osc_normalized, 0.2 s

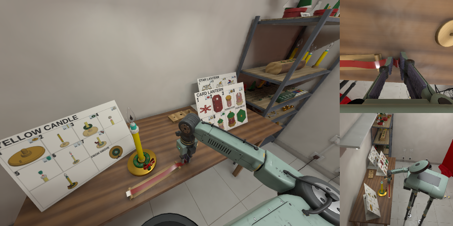R 580 -79 799, 0 0 -100, 48 -88 0, 17. Base. Camera 243 0 1343, 81 0 -59, 0 -100 0

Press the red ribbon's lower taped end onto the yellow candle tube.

[0.000, 0.000, -0.002, 0.000, 0.000, 0.000, 0.86, 0.000, 0.000, 0.000]
